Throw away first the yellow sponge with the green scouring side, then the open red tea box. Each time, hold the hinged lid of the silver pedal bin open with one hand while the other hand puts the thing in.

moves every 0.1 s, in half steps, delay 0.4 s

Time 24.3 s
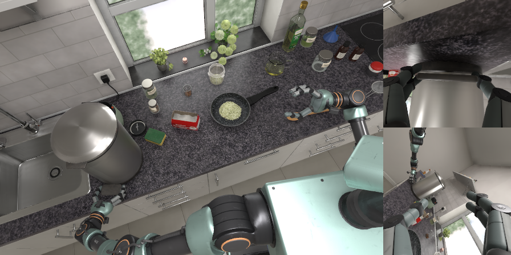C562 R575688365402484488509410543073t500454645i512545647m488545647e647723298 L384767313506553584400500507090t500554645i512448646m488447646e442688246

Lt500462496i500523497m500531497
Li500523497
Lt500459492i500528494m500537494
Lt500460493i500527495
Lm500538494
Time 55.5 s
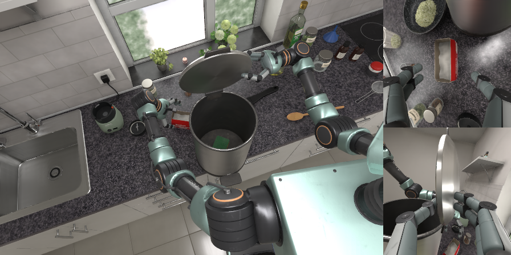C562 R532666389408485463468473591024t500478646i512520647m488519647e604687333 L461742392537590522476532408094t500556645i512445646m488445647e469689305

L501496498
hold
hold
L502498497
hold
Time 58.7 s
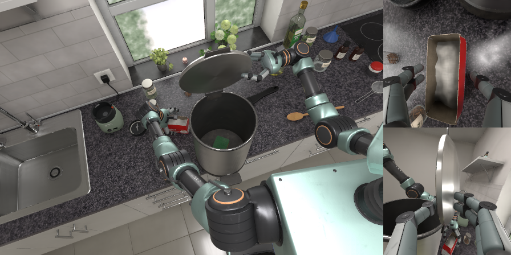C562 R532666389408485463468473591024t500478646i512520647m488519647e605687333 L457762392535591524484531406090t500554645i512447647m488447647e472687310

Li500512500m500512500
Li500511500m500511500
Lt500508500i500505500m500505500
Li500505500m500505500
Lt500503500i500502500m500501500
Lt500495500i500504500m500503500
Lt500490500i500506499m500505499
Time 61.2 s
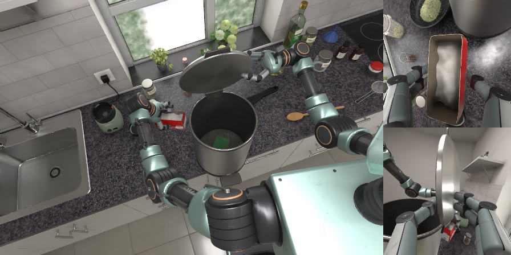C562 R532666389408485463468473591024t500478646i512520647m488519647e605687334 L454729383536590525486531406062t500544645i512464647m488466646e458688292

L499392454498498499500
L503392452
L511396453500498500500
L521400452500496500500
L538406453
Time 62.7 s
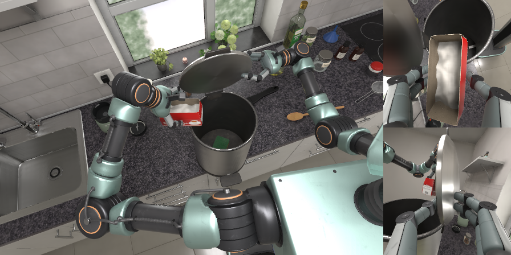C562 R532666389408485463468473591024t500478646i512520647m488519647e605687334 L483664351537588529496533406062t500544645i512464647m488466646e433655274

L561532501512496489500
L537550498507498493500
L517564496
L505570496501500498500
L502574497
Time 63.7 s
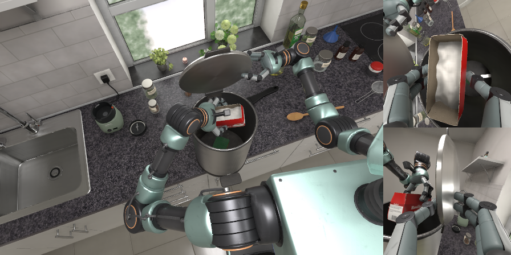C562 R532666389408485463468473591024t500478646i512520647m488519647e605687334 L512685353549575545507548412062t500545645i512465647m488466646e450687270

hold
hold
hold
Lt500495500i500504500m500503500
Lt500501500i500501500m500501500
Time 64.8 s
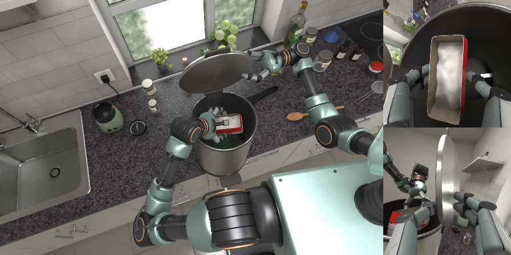C562 R532666389408485463468473591024t500478646i512520647m488519646e605687334 L512696353549575545507548412065t500546645i512464647m488466646e454691264

Lm500496500
hold
hold
hold
hold
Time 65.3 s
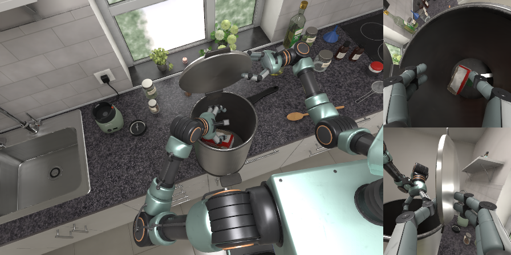C562 R532666389408485463468473591024t500478646i512520647m488519646e605687334 L512696353549575545507548412082t500551645i512452647m488452646e454691264

hold
L501500498
hold
hold
hold
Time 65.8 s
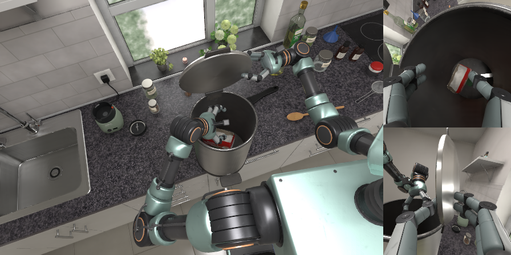C562 R532666389408485463468473591024t500478646i512520647m488519646e605687334 L512696353549575545507548412082t500550645i512452647m488451647e454691264

R500498500t500503499i500498499m500499499 L502480497t500507500i500492500m500492500
R501496503t500499500i500499500m500499500 L502458497t500515500i500483500m500484500
R501496503t500498500i500502500m500502500 L499432497499500502500t500515500
R500496504t500498500i500503500m500503500 L491412496498500503500
Rt500497500i500505500m500505500 L469416492495504511500
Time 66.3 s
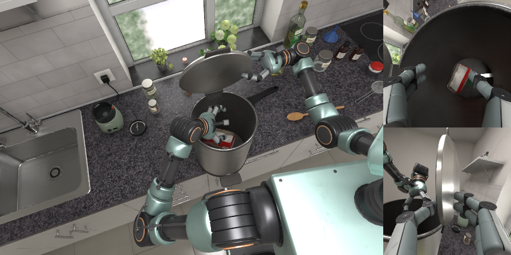C562 R532666389408485463468473591024t500478646i512520647m488519646e605687334 L512696353549575545507548412082t500550645i512452647m488451647e453691265

R500496500t500493499i500508500m500509500 L445438486491506521500
Rt500484499i500515500m500516500 L418458483489508528500
Rt500478499i500521500m500522500 L402476482487508535500
R502496497t500475500i500526500m500527500 L395496485489510536500
Rt500477500i500528500m500528500 L396512488489510536500
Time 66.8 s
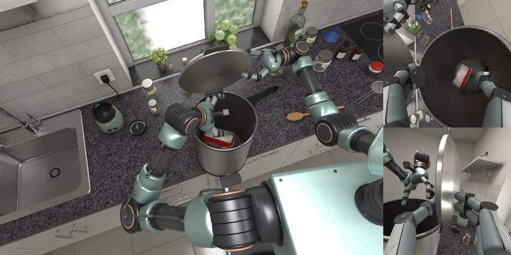C562 R532665391408485463468473591032t500474646i512524647m488522646e604686335 L508677352545579542502546411113t500566646i512435647m488436647e442675276

R502498497503500502500t500482500 L404534490491512537500
R503500495507500504500 L410554492491514537500
R504500486513498506500 L423572493493514533500
R505500477521498509500t500499500 L436582492497514531500
R506498473527498513500m500501500 L448594485498518529500
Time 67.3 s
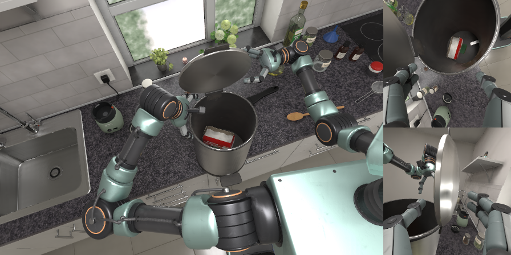C562 R531665390408485463468473591096t500443646i512556647m488556647e604685335 L480676349521593530482533407114t500566646i512435647m488436647e432653268

R507498474532498513500 L460598481499520528500
R508502472534498514500 L471602479500520526500
R507502474534498517500 L480604475502520523500
R508504477534498517500 L490604467504522519500
R509506475532498516500 L498602463506524516500
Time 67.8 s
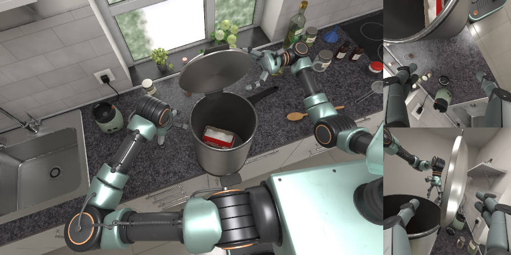C562 R532665386410484459470455584109t500436646i512563647m488563647e604687333 L461698347497597523460520410114t500566646i512435647m488436647e430646261

R510510473534496517500 L507602457507524514500
R511510472533496519500 L512598448511526512500
R512512474531498518500 L519592441512528510500
R514514478531500518500 L524588437512528510500
R517514480533502519500 L533584431515530510500
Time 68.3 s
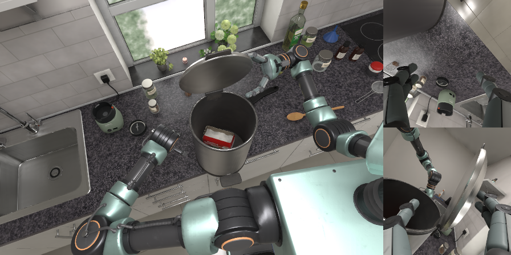C562 R534667380413484453478427565110t500436646i512564647m488563647e603689331 L457727340485595528439513422114t500566646i512435647m488436647e434658251

R521508482532504521500 L538574427516532508500
R520506484530506520500 L545568419516532508500
R519502486531506518500 L550562415518532509500
R519498486533506519500 L556552417519532507500
R520494487530506520500 L560542422519532507500
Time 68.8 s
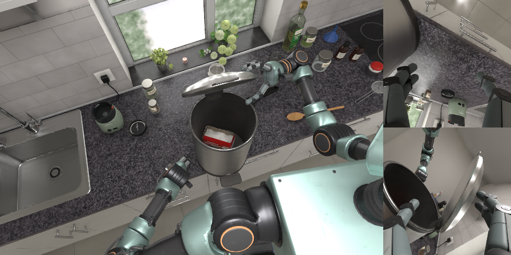C562 R537671374416485448492409540110t500436646i512563647m488563647e604693328 L464752324486589543420515442114t500566646i512435647m488436647e446668229

R520496491522504514500 L570536428522532510500
R519500496513502509500 L580528439525530509500
R518502502507500504500 L586520455527526510500
R516502505 L589512472528522511500
R516502505 L594504491533516512500
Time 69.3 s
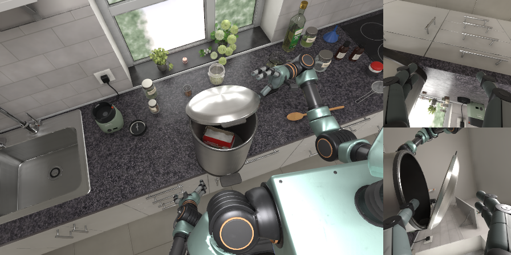C562 R541671371416484448511401512110t500436646i512563647m488563647e607696325 L478767303495579561405516472114t500566646i512435647m488436647e473672204

R514504504t500503500 L596496510535514513500
R511504505 L597488527535512513500
R511504505 L590486537533510512500
R521504509 L565486535525508509500
R534502514500502500500t500500501 L540490526516506505500
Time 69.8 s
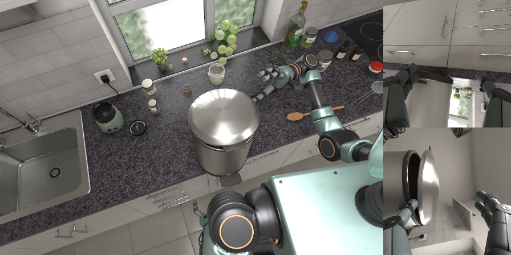C562 R545673372416485448513401508112t500434645i512563647m488563647e609696326 L502770296501560580401509494114t500566646i512435647m488436647e509677197

R552500512500508500500t500499500 L517494514
R571500505500514500500 L504496505503502499500
R593500493500524500500 L501498498
R609498482502532501500
R612498474502536501500
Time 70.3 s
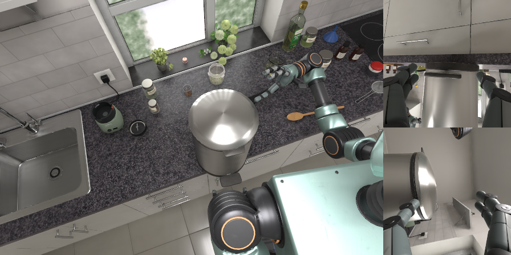C562 R551674376415484449514401508109t500436646i512563647m488563647e615696327 L520767305502541591400500502114t500566646i512435647m488436647e527682202

R603498476500534500500
R579498482499526502500
R548498488499516502500
R519498496499508502500
hold
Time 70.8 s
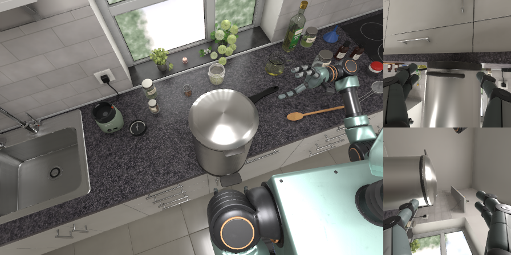C562 R577674374405485473514401504110t500436645i512563647m488563647e645704312 L520767305503540591400500503114t500566646i512435647m488436647e526682202

hold
hold
hold
L499498497
hold
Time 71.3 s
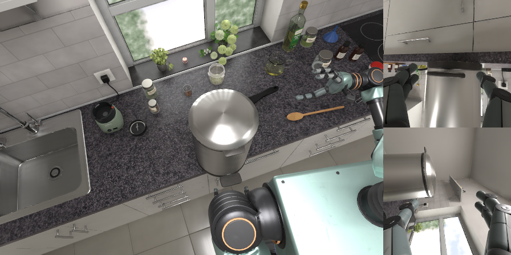C562 R587674372403484484515401503110t500436645i512563647m488563647e654704306 L520767305503541591400500503114t500566646i512435647m488436647e526682202

R497500498
hold
hold
hold
R499498497 L499500509t500497500i500502500m500502500
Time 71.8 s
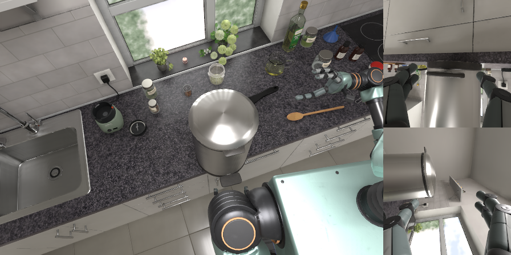C562 R587674372403484483516401503110t500436645i512563647m488563647e654704306 L520767305502541591400500503114t500566646i512435647m488436647e526682202

L499500521t500495501m500503501
L498500532t500498500i500502500m500502500
L500500540t500498500m500502500
L501500543t500502500m500499500
L499500538t500498500i500503500m500502500
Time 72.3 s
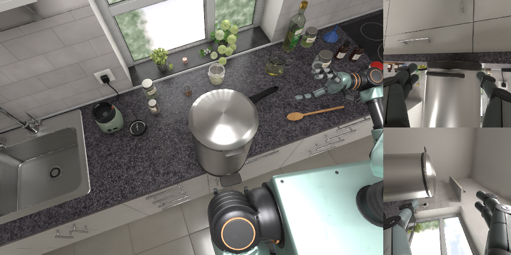C562 R586674372403484483516401503110t500436645i512563647m488563647e654704306 L520767307503540591400500503112t500565646i512436647m488436647e526683203

L499498528t500501500i500501500m500499500
L501498517
L500498507i500499500
hold
hold
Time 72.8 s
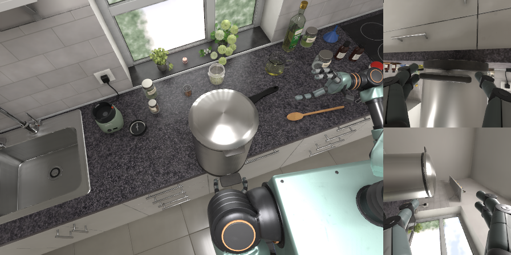C562 R586674372403484483516401503110t500436645i512563647m488563647e654704306 L520767317502541591400500503108t500563646i512438647m488438647e527688208

L499500497
hold
Lt500495500i500504500m500503500
Lt500487500i500511500m500511500
Li500511500m500511500
Li500511500m500511500
Lt500496500i500511500m500499500
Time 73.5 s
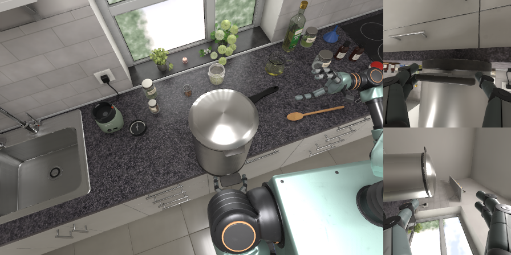C562 R586674372403484483516401503110t500436645i512563647m488563647e654704306 L520767319502541591400500503109t500564646i512438647m488438647e527689208

Lt500507500i500505500m500500499
Lt500493501i500507500m500511500
Lt500478499i500518499m500523500
Lt500464496i500527497m500531498
hold
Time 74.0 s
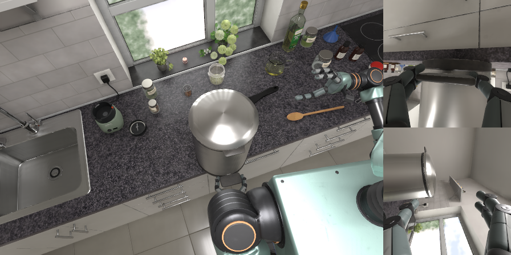C562 R586674372403484483516401503110t500436645i512563647m488563647e654704306 L520767319502541591400500503086t500552646i512452647m488446647e527689208

Lt500462492i500528495m500537495
Li500527496
Li500526496
L498498496
L493498496500496500500
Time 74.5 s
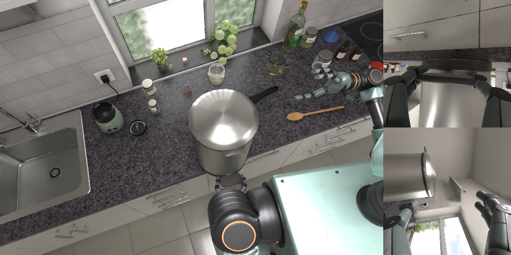C562 R586674372403484483516401503110t500436645i512563647m488563647e654704306 L520767319503540591400500503081t500551646i512459645m488448646e527689209

L484498495
L468498494498492499500
L451498492498488499500
L432498492498486499500
L417498492498482499500t500465494m500541495
R492498497 L411496495500480500500
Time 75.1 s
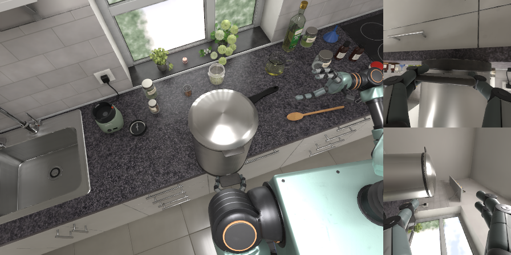C562 R587674372403484483516401503110t500436645i512563647m488563647e654704306 L518767318502540591400500502080t500549645i512457645m488446646e524689208

L411494497499482502500i500519498m500543494
L412494496499484502500
L415494495501484503500i500516498m500547494
L415494495501484506500t500467493i500511499
L416496491t500466489i500518495m500544494
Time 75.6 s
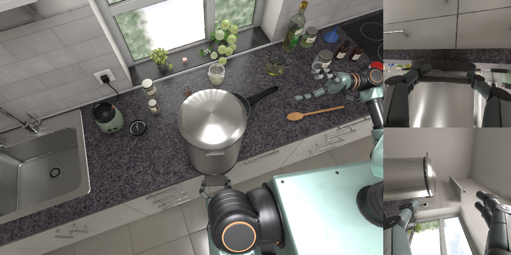C562 R586674372403484483516401503110t500436645i512563647m488563647e654704306 L497768316495541591400501494076t500546646i512465645m488443645e506689206

L416502486498490503500t500513503i500487503m500494503
R499498497 L415504488499492502500t500526506i500479504m500476506
L429502492i500477504
L464500496m500487501
hold
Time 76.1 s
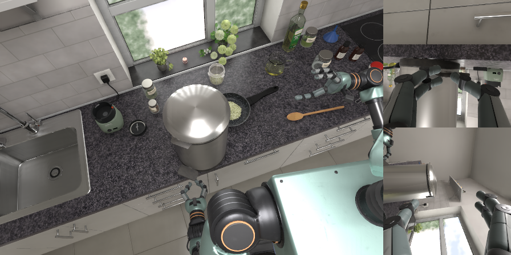C562 R586674372403484483516401503110t500436645i512563647m488563647e654704306 L474767314488541590401501486014t500514639i512483643m488485642e486685207

hold
hold
L498498492500504500500t500502500i500499500m500498500
L491500487497508501500t500510500i500490500m500490500
L489502484496512500500t500518500i500482500m500482500
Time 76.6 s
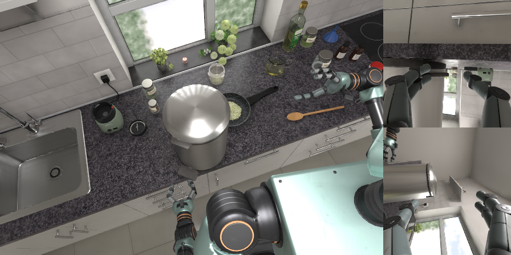C562 R586674372403484483515401503110t500436645i512563647m488563647e654704306 L465767314486541590401500484063t500540645i512460647m488461647e479683209

L490504482493516500500t500520500i500477500m500477500
L493504488493518500500t500516500
L498504496491518499500t500510500
L502502501490518501500
L502500504490520501500
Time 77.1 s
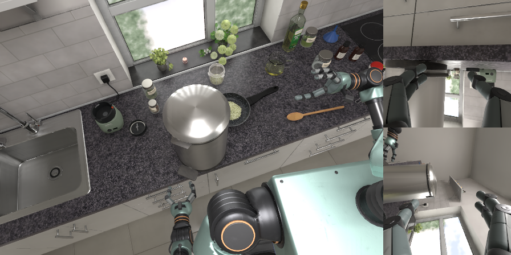C562 R586674372403484483515401503110t500436645i512563647m488563647e654704306 L464768311493544589400500493094t500556646i512445647m488445647e473680209

L503500507492520502500
L503500507492518502500
L503498507490518501500
L505496508490518501500
L505496508492518502500
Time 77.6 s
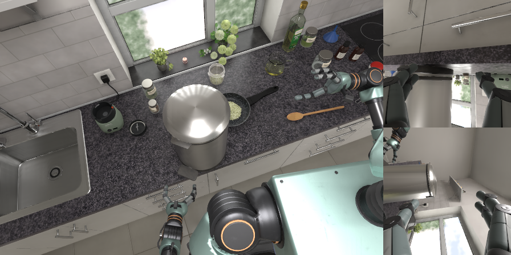C562 R586674372403484483516401503110t500436645i512563647m488563647e654704306 L464769311509552585401500511113t500566646i512436647m488436647e464676213

L505494508491518503500
L504492505491518503500
L504492505489518502500
L506492506489518502500
L506490509491516503500
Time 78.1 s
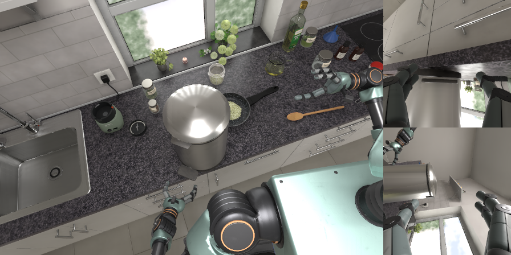C562 R586674372403484483515401503110t500436645i512563647m488563647e654704306 L465769313521559578404500527114t500566646i512436647m488436647e457673218

L505490508493512503500
L504492505496508502500
hold
L501498498500502500500
L501498498
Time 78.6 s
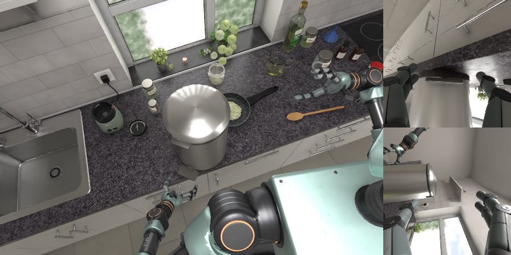C562 R586674372403484483515401503110t500436645i512563647m488563647e654704306 L466767315531566568409500541114t500566646i512436647m488436647e450668223

hold
L503498499t500499500
L508498505t500494501i500504501m500504501
L516498515497498501500t500498500i500502500m500502500
L520496525496498502500t500493501i500505501m500505501
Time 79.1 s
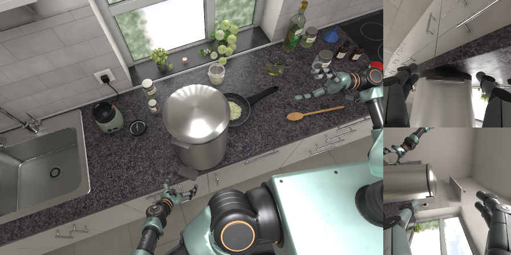C562 R586674372403484483515401503110t500436645i512563647m488563647e654704306 L466767316532567567410500543114t500566646i512436647m488436647e449668224

L521496530496498502500t500487501i500509501m500510501
L521498530494498501500t500501500i500501500m500501500
L520498532493498503500t500505499i500497499m500497499
L518496531495500504500t500509499
L511498524496500502500t500504499
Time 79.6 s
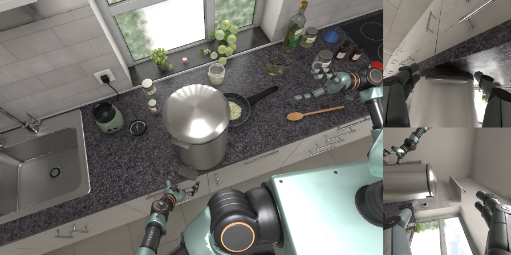C562 R586674372403484483515401503110t500436645i512563647m488563647e654704306 L470767321531568566409500542101t500558647i512441648m488441648e452672224

L506498513
L504498505
hold
hold
Lt500496500i500502500m500502500
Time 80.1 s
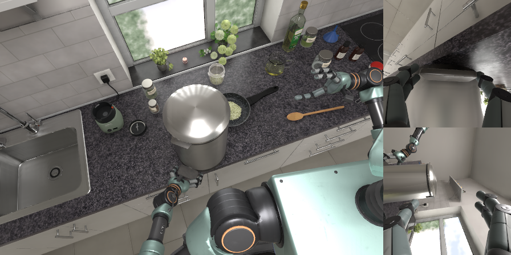C562 R586674372403484483516401503110t500436645i512563647m488563647e654704306 L473766328529572563409500541108t500564646i512438647m488438647e455679226

Lt500488500i500511500m500511500
Lt500488500i500512500m500512500
Lt500491500i500512500m500512500
Lt500506500i500512500m500512500
Lt500502500i500502500m500503500
Lt500485501i500510500m500513500
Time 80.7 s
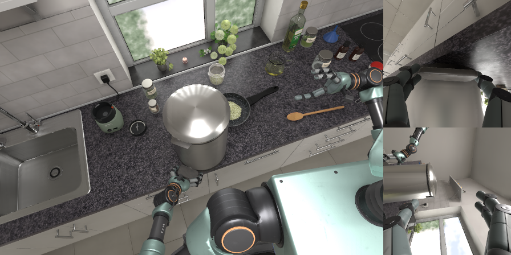C562 R586674372403484483515401503110t500436645i512563647m488563647e654704306 L473766329529572564409500541093t500556646i512446647m488446647e456679226

Lt500468499i500521499m500523499
Lt500462496i500527497m500530497
hold
Lt500460493i500531494m500536494
hold
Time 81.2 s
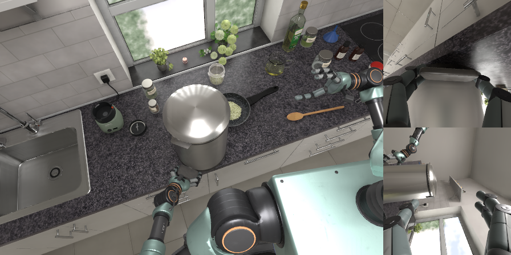C562 R586674372403484483516401503110t500436645i512563647m488563647e654704306 L473766329529572564409500541086t500555646i512454647m488450647e456679226

hold
L496498495499500502500
L490498493
L479498491497498501500
L467498488497496501500
L453498484499494502500
L441498481500490500500
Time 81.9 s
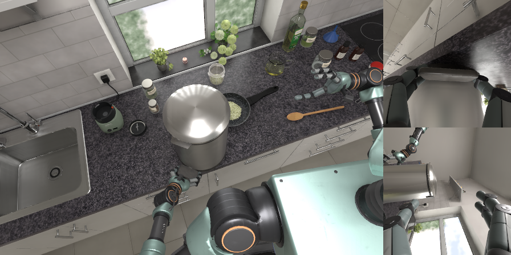C562 R586674372403484483516401503110t500436645i512563647m488563647e654704306 L473767329529572564409500541084t500554645i512455646m488450646e455679226

L429498478498486499500
R499498494 L421498478497484501500
L420498477497484501500
L423498476500484500500
L425498476500484500500
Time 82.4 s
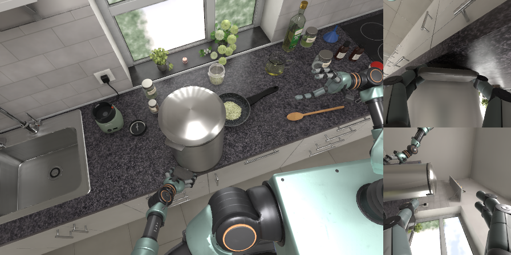C562 R586674372403484483516401503110t500436645i512563647m488563647e654704306 L465767327528572563408500540085t500553645i512455646m488449646e449672229

R501498498 L429496478497486501500
L429496478497486501500
L429498478497486501500
L429498478498484499500
R502498497 L429498478498484499500
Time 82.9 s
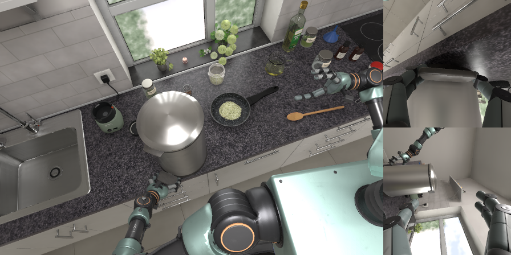C562 R586674372403484483516401503110t500436645i512563647m488563647e654704306 L446767321522572565405500533085t500553645i512455646m488449646e442663232

L429498478497482501500
R502498497 L429498478497482501500
L430498479498484499500
L430498479498484499500
L426498478497482501500
